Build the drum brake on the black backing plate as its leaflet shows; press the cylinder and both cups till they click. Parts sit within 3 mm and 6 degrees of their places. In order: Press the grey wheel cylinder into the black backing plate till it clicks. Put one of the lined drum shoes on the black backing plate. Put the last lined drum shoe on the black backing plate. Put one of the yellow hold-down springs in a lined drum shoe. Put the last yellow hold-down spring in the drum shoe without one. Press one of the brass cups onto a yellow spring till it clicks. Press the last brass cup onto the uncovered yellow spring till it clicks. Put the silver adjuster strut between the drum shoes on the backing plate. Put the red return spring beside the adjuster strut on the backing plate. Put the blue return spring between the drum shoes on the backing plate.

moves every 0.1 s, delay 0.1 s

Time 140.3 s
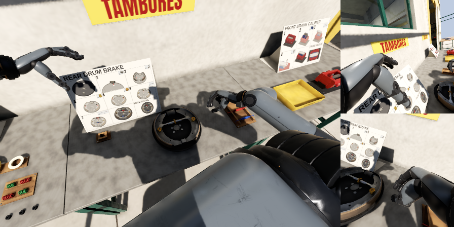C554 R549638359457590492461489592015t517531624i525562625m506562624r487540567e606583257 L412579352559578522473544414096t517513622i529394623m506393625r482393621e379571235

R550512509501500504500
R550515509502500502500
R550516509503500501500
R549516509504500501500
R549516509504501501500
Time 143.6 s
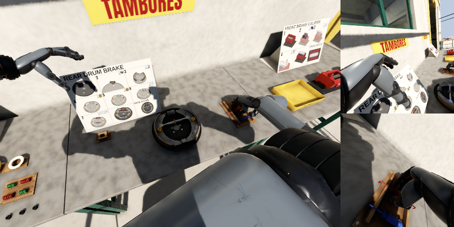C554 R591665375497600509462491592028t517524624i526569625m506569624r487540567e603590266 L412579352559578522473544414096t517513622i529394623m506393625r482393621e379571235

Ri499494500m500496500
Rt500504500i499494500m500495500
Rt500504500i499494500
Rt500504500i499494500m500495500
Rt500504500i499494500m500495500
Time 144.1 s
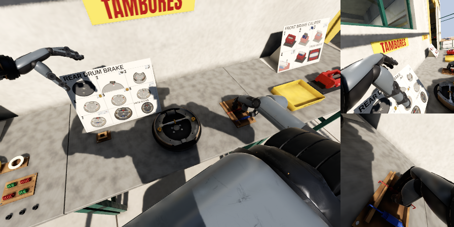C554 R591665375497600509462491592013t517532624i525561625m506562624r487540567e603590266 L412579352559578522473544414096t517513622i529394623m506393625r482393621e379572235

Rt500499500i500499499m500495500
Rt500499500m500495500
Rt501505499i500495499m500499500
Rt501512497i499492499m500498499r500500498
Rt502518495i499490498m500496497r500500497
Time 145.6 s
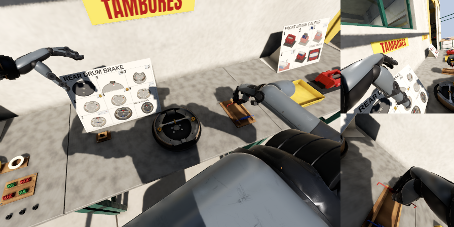C554 R581642373497600509462491592006t516534624i524557626m506558624r487540559e606584260 L412579352559578522473544414096t517513622i529394623m506393625r482393621e379572235

R447500488
R447500488501500501500r500501499
R448500489501501501500
R448500489
R447500489
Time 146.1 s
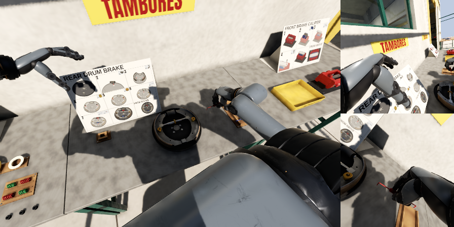C554 R552642367497599511464489593006t516534624i524556625m506558624r487542557e599596258 L412579352559578522473544414096t517513622i529394623m506393625r482393621e379571235

R447500489501500500500
R448500488
R448500488500501501500
R447500489500501501500
R448500489
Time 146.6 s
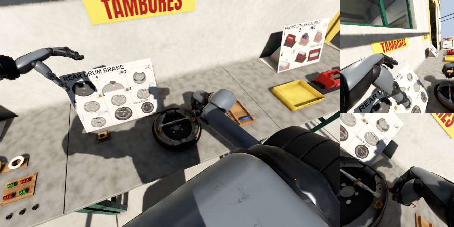C554 R524642361497599512465488593006t516534624i524556625m506558624r487542556e587608261 L412579352559578522473544414096t517513622i529394623m506393625r482393621e379571235

R449501489501500500500
R454505490
R463511492
R477517495500500501500e487507502
R490521497t504517495r500501500e495503497
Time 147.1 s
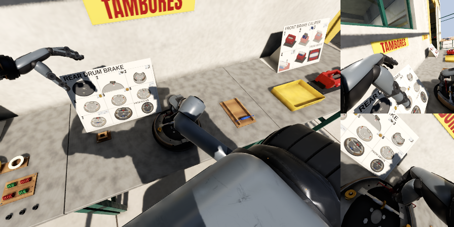C554 R499644356497599513465487593006t516534624i524556625m506558624r487542556e572617266 L412579352559578522473544414096t517513622i529394623m506393625r482393621e379571235

R498519499e499501496
R501511500e500500497
Re500499499
hold
hold
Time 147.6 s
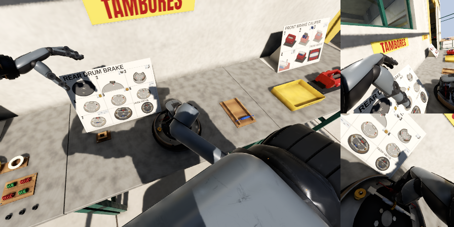C554 R496651355496599513466486593006t516534624i524556625m506557624r486543556e570618265 L412579352559578522473544414096t517513622i529394623m506393625r482393621e379571235

hold
hold
hold
R500501500500501500500
R500502500500502501500
R500504501500502501500
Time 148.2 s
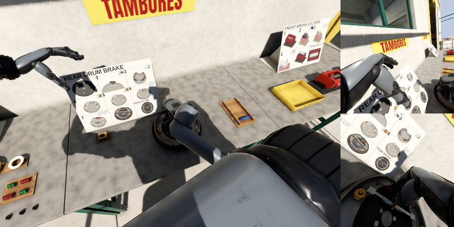C554 R496651355496599513466486593006t516534624i524556625m506557624r486543556e570618264 L412579352559578522473544414096t517513622i529394623m506393625r482393621e379572235

R501505501
R500505500m500494498
hold
R500502500
hold
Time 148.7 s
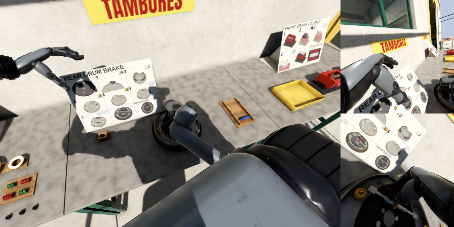C554 R496654355496599513468486594006t516534624i524556625m506557625r486543556e570618264 L412579352559578522473544414096t517513622i529394623m506393625r482393621e379572235

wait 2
Rt502509498i499493498m500497499
Rt500501500i500499500m500499500
Rt500499500i500501500m500501500
Rt500499500i500501500m500502500
Rt500498499i500502499m500502499
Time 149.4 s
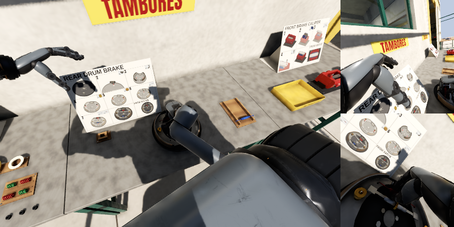C554 R496654355496599513468486594009t516532624i524558626m506558625r486543556e570618264 L412579352559578522473544414096t517513622i529394623m506393625r482393621e379571235

Rt500497500i500502500m500503500
Rt500495500i500504500m500504500
Rm500503500
Rt500495500
Rt500495500
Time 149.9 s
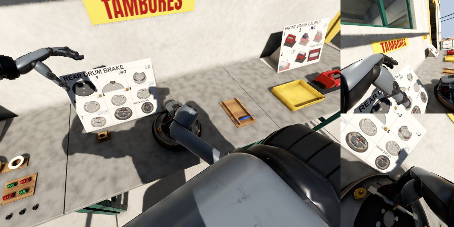C554 R496654355496599513468486594015t516531624i525562626m506563625r486543556e570618264 L412579352559578522473544414096t517513622i529394623m506393625r482393621e379571235

Rt500494500
Rt500494501
Rt500494501
Rt500494501
Rt500494501
Rt500493501
Rt500493502e489505490
Re479508482
R501502498e475507480
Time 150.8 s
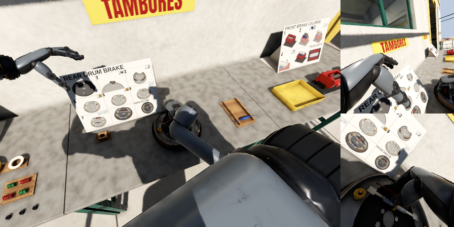C554 R496653355496599513468486594017t517529623i525562626m506563625r486543556e568619262 L412579352559578522473544414096t517513622i529394623m506393625r482393621e379571235

Rt499493501e481505484
hold
R501502498
Rt500492501
hold
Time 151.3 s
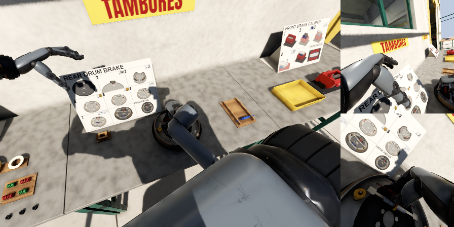C554 R496653355495599514468486594017t517529624i525562626m506563625r486543556e561621257 L412579352559578522473544414096t517513622i529394623m506393625r482393621e379571235

Rt499491501
R501501498 L500498499
R501495498e499493499 L500493499e500493500
R501487498e499484499 L500485500e500485500
R501479499t499493501e500479500 L501478499e500479500
R500477499t500504500i500502499r500499503e500479501 L501476499e500478500
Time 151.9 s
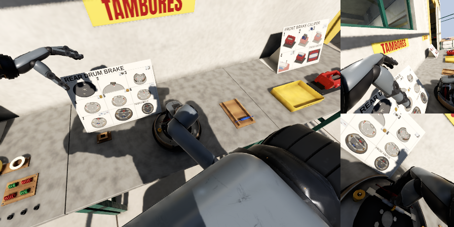C554 R496653355496599513468486594024t516523624i525562626m506563625r486543556e560621256 L412578352559578522473544414096t517513622i529394623m506393625r482393621e379571235

R500478500t501508499i500501499r500499505e500480501 L500478500e500479500
R500484500t501509499r500499505e500481500 L500485501e501482500
Rr500499505e499489500 L500494500
R500499500i500499500r500499505
Rm500499500r500499504 L500500500
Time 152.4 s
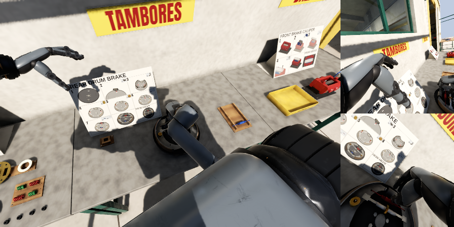C554 R496654355496599513468486594017t517529624i525563625m506563625r487541562e560621256 L412579352559578522473544414096t517513622i529394623m506393625r482393621e379571235

Rt500501500
hold
R502498500499500501500t500498500i500503500m500503500r500500501
R512492500499500503500t500494500i501507500m500507500
R526487500499499507500
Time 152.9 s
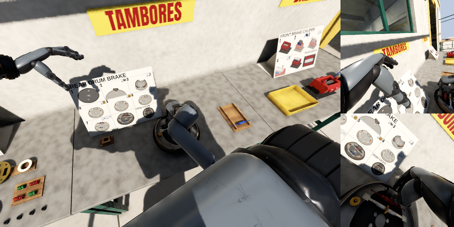C554 R496653355495599513468486594016t517530624i525563625m506563625r487540566e560621256 L412579352559578522473544414096t517513622i529394623m506393625r482393621e379571235

R541490500498497511500
R552496499497496514500i500501500
R556499499497496516500
R556499500498496516500
R553499500498496515500
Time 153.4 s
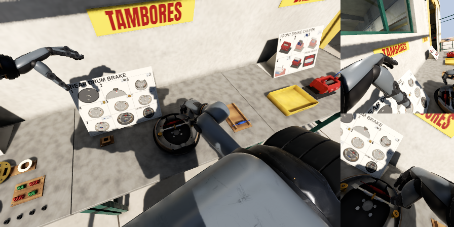C554 R518650355474596508466484593028t517525624i526569625m506569625r487541567e580611250 L412578352559578522473544414096t517513622i529394623m506393625r482393621e379571235

R549499500497496515500
R547500500497497513500e541453508
R548502500497498511500e521472502
R550505500498498510500e505492497
R551506499499498508500
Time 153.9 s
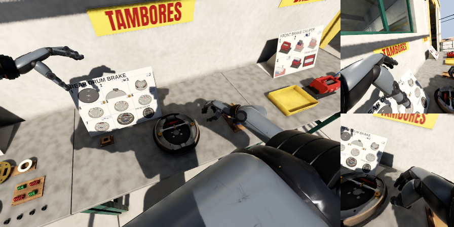C554 R544650355452588502466479592028t517525624i526569625m506569625r487541567e602590250 L412579352559578522473544414096t517513622i529394623m506393625r482393621e379571235

R551508499499498505500
R551512499
R551515499500499499500
R551516499501499497500
R550515499501500497500
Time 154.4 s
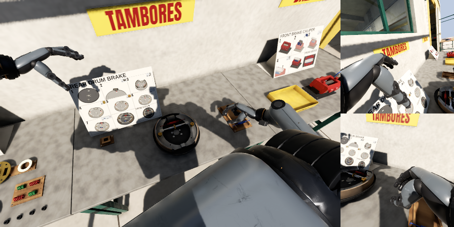C554 R572655354445584500465477591028t517525624i526569625m506569625r487541567e600593251 L412579352559578522473544414096t517513622i529394623m506393625r482393621e379571235

R550515499501500497500
R547514499
R542513500500500498500e502499521
R535511500500500498500
R528509500500500498500
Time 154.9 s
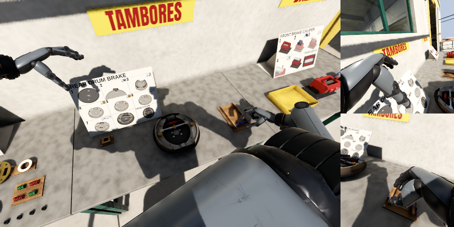C554 R598663354448585501463477590028t517525624i526569625m506569625r487541567e599595260 L412579352559578522473544414096t517513622i529394623m506393625r482393621e379571235

R519506499500500498500
R510503499
hold
R501500500
hold
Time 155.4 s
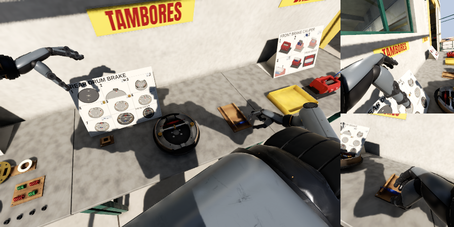C554 R607666354450587501463477590028t517525624i526569625m506569625r487541567e599595266 L412579352559578522473544414096t517513622i529394623m506393625r482393621e379571235

hold
hold
hold
R493501503500501492500
R487503506501502485500
R484504507501502482500
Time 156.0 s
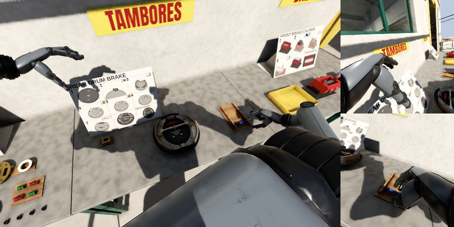C554 R605667355457590501462481590028t517525624i526569625m506569625r487541567e600594263 L412579352559578522473544414096t517513622i529394623m506393625r482393621e379571235

R483504508501502482500
R483504508501503482500
R484505508501503482500e509484492
R485510507501502484500e507489498
R487515505502501487500e501499501
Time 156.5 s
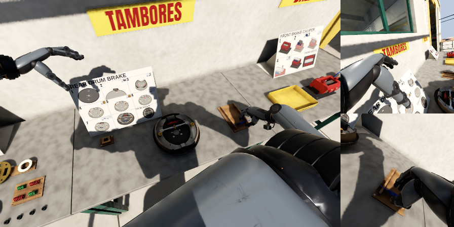C554 R598670359489599504461492592028t517525624i526569625m506569625r487541567e603589256 L412579352559578522473544414096t517513622i529394623m506393625r482393621e379571235

R492516503501501493500
R498514502
R501510500
hold
hold
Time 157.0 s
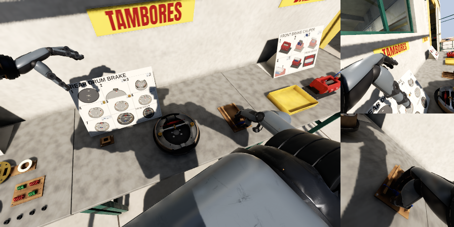C554 R596677360498600505462495592028t517525624i526569625m506569625r487541567e603590257 L412579352559578522473544414096t517513622i529394623m506393625r482393621e379571235

hold
Rt500504500i500497500m500497500
Rt500506500i500495500m500495500
Rm500495500
R500500500t500505500i500495500m500495500
Rt500505500i500495500m500495500
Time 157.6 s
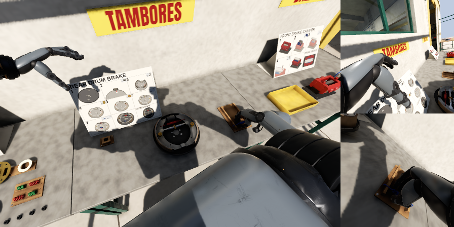C554 R596677360498600505462495592019t517530624i525565625m506565625r487541567e603590257 L412579352559578522473544414096t517513622i529394623m506393625r482393621e379571235

Rt500505500i500495500m500495500
Rt500505500i500495500m500494500
Rt500501500i499495500m500494500
Rt500504498i500498499m500498498
Rt501511496i500496498m500497497r500500497
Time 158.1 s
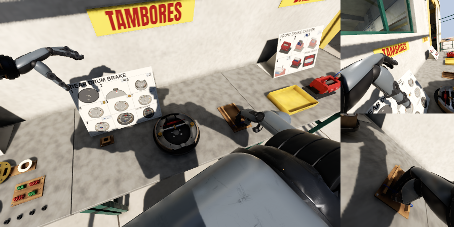C554 R596677360498600505462495592009t517534624i525559625m506558626r487541567e603590257 L412579352559578522473544414096t517513622i529394623m506393625r482393621e379571235

Rt502518493i500494497m500495496
Rt502516494r500500497
Rt502515495m500493497r500500497
Rt502514496i499492497r500500497
Rr500500497
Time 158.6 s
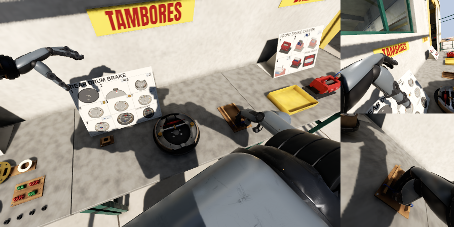C554 R596677360498600505462495592007t517536623i525560625m506559624r487541563e603590257 L412579352559578522473544414096t517513622i529394623m506393625r482393621e379571235

Rr500500497
hold
R500498500t502514495r500501497
R500489500
R499477500
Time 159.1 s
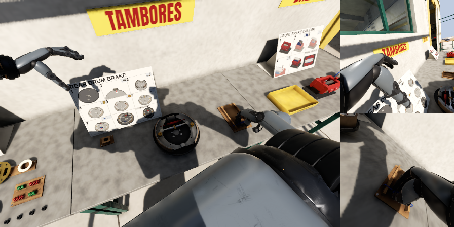C554 R596677360498600505462495592007t517536623i525559624m506559624r487541559e603590257 L412579352559578522473544414096t517513622i529394623m506393625r482393621e379571235

R498463499r500501499
R494456497
R481459493
R467469488
R457484484
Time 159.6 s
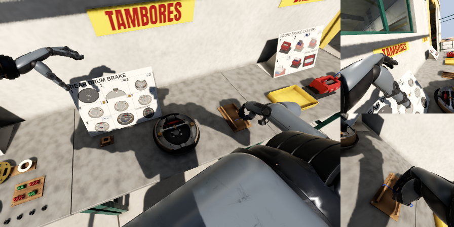C554 R592658359498600505462495592007t517536623i525559624m506559624r486542557e606583251 L412579352559578522473544414096t517513622i529394623m506393625r482393621e379571235

R452495482500500500500
R450500481
R450500482
R450501482499500500500
R450501481
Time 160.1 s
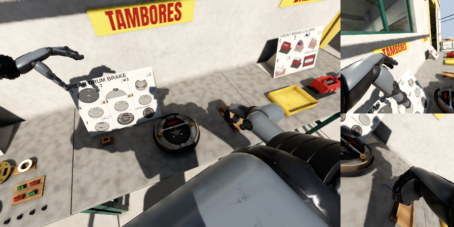C554 R567654350498600505462495592007t517536623i525559624m506559624r486542557e599590241 L412579352559578522473544414096t517513622i529394623m506393625r482393621e379571235

R450500482
R450500482
R450500482499499500500
R450501481
R450501481
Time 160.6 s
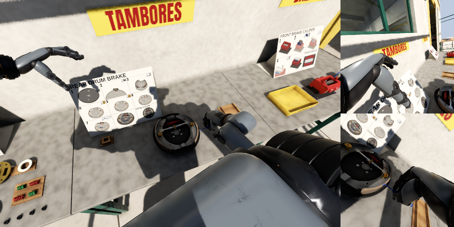C554 R540654340499600504462496592007t517536623i525559624m506559624r486542557e587601235 L412579352559578522473544414096t517513622i529394623m506393625r482393621e379571235

R451501482
R451500482499500500500
R453501483e478512499
R460507486e489508505
R470514489e493506505
